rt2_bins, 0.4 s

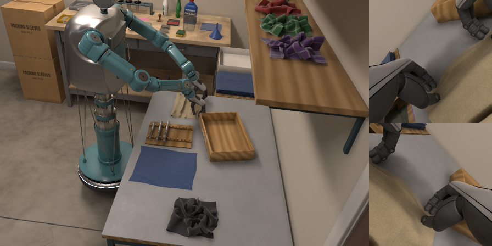R 609 -72 814, -6 -1 -100, 100 7 -6, 12, tips 15 33 124, 21 59 124, 4 61 125. L 604 96 814, -7 0 -100, -100 7 7, 13, tips 15 -32 124, 21 -59 124, 4 -62 124. Base. Camera 683 -1730 1960, -7 80 -59, 99 13 6

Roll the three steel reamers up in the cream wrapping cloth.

0 126 128 130 127 144 128 185 128 121 128 128 133 128 128 134 129 127 128 130 130 144 128 185 128 134 129 128 122 129 128 123 128 128 128 128
